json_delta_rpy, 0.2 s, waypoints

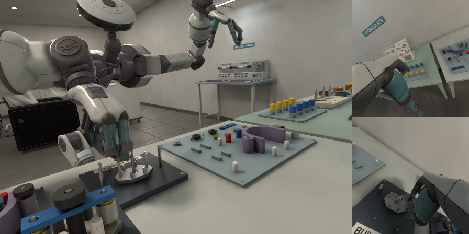R 598 -413 62, 5 -2 -100, 94 -34 5, 2, tips 24 42 133, 27 73 136, 9 55 79. L 539 380 347, 0 0 -100, -100 0 0, 119, tips 22 14 152, 30 -130 154, 6 -130 154. Camera 941 -677 241, -55 80 -23, 83 55 -7

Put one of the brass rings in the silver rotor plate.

{"right": {"position": {"x": -1.5, "y": 1.5, "z": -10.0}, "rotation": {"roll": -0.1, "pitch": -0.5, "yaw": 0.0}, "grip": 0.00, "thumb": {"thumb_x": 0.6, "thumb_y": 5.6, "thumb_z": -2.6}, "index": {"index_x": 1.0, "index_y": -5.6, "index_z": -3.2}, "middle": {"middle_x": 0.0, "middle_y": -0.7, "middle_z": 0.6}}, "left": {"position": {"x": 0.1, "y": 0.1, "z": -0.1}}}
